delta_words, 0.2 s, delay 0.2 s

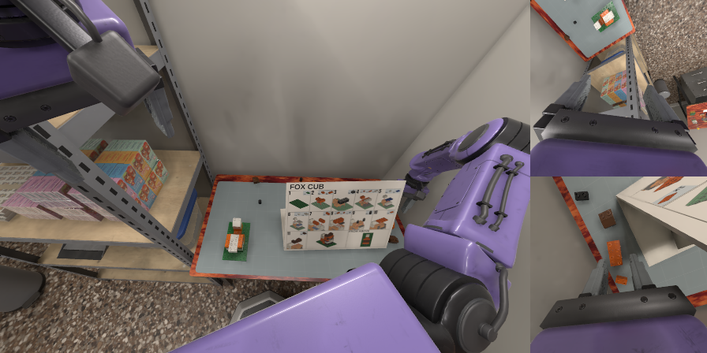R 548 651 359, -6 96 -28, -96 2 29, 41. L -168 136 159, -22 96 20, -69 -1 -73, 94. Base. Camera 756, 0 78 63, 100 0 0

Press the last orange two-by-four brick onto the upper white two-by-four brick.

R right 3 down 53 near 34 tipaway 2 cw 2 tipleft 1 L left 1 tipaway 0 B500500500
